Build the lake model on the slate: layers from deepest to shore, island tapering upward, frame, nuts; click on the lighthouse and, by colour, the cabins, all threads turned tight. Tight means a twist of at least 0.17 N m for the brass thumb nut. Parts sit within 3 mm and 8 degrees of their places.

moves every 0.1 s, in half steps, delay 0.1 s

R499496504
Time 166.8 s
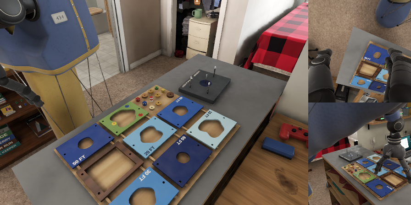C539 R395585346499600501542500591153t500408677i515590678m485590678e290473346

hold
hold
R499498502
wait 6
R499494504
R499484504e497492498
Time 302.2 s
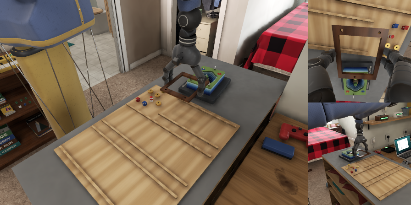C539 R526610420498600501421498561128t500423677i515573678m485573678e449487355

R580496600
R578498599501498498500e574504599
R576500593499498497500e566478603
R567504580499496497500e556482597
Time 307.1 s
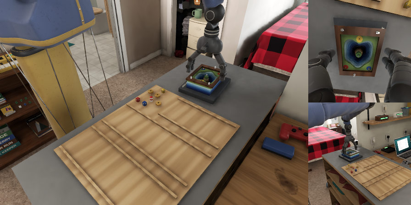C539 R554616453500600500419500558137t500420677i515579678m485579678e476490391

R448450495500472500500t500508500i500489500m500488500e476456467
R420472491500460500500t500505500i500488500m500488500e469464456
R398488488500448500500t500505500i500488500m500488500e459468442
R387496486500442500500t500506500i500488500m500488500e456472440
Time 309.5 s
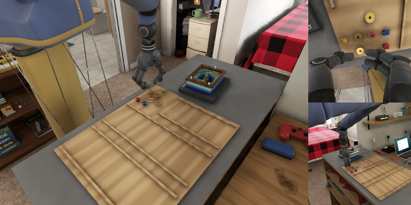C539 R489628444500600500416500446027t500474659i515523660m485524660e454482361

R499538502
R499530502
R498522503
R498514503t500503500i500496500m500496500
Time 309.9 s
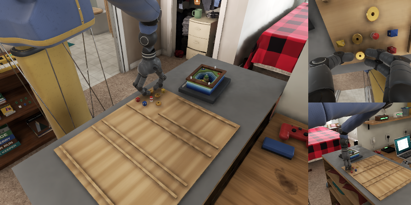C539 R489636444500600500416500446027t500474659i515523660m485524660e455489361

R498506503t500504500i500495500m500495500
R499500502t500504500i500495500m500495500
Rt500504500i500495500m500495500
Ri500495500m500495500
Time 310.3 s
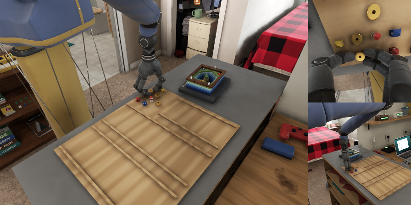C539 R489638444500600500416500446018t500478659i515518660m485519660e456491361

Rt500504500i500495500m500495500
Rt500498500i500500499m500495500
Rt500501499i500499499m500499499
Rt500503497i500497498m500499498
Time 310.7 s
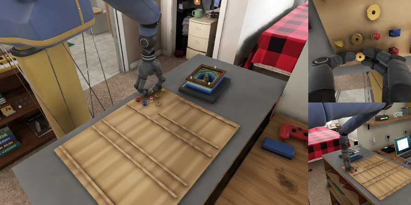C539 R489637444500600500416500446015t500479660i515516660m485515661e456491361

hold
hold
Rt500504499i500497499m500497499
hold
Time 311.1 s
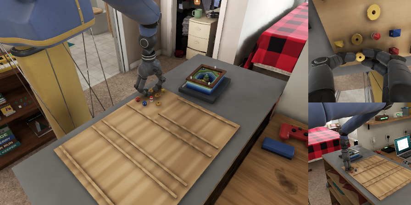C539 R489638444500600500416500446013t500480658i515516660m485515660e456491361

hold
hold
hold
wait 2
R501496503e500494500
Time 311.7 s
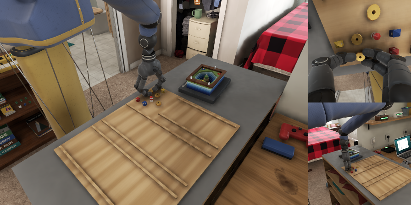C539 R489638444500600500416500446013t500480658i515516660m485515660e456491361

R499486504
R499472504
R501446503500498500500
R503424502500494500500
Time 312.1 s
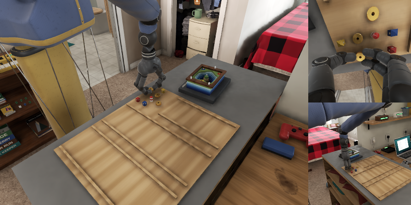C539 R489634444500600500416500446013t500480658i515516660m485515660e456488362

R519412503500480500500i500496499e487436501
R534414506500464500500i500495498e492430512
R548436507499448502500t500504498m500496498e503442521
R558462507499438502500e513464528
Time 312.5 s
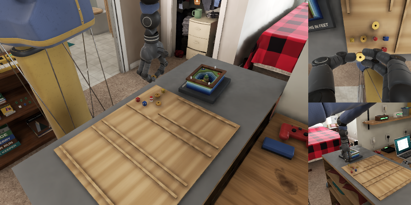C539 R495616445500600500428501430013t500480659i515515660m485515660e453474362

R562484507500436500500e519480529
R563494506500436500500e522488531
R561498506498436499500e525488535
R558498507499436497500e521488533
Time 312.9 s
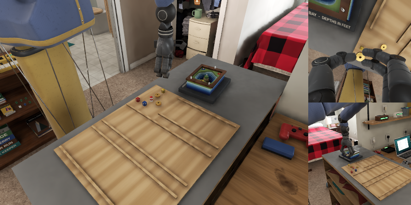C539 R509613445499600500470500405013t500480658i515515660m485515660e457468369

R559496508501436498500e522488536
R561496506498436499500
R561496506499436497500
R559498508501436498500
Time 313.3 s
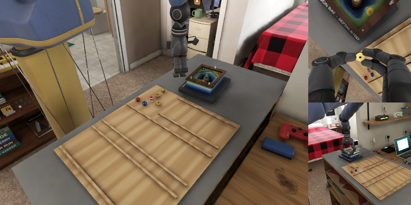C539 R522613446499600500519500402012t500480658i515515660m485515660e463464378

R558502507500438500500
R556504506498442499500
R542508506499458497500
R521512504499476497500
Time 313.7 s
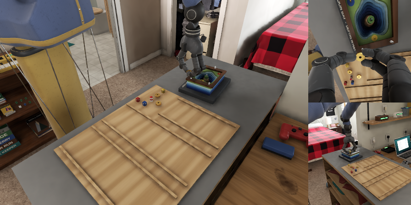C539 R535614447499600500560501420012t500480658i515515660m485515660e468462388

R506508502
hold
hold
hold
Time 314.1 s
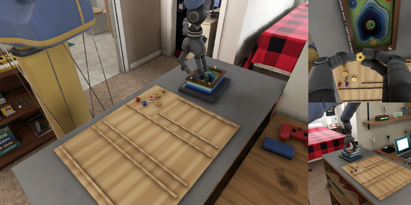C539 R536616447500600500565500424012t500480658i515515660m485515660e470463390

hold
R499502502
R497508501
R497508501
R497504501
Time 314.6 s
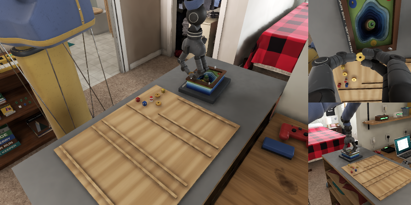C539 R536617447500600500565500424012t500480658i515515660m485515660e470464390

R498504503
R498506503
R498506503
R499504502
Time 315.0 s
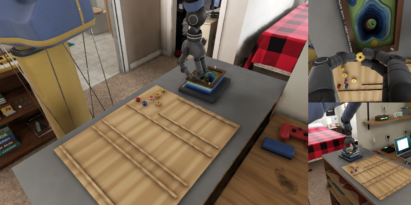C539 R536619447500600500565500424012t500480658i515515660m485515660e470465390

R499506502
R499506502
hold
hold
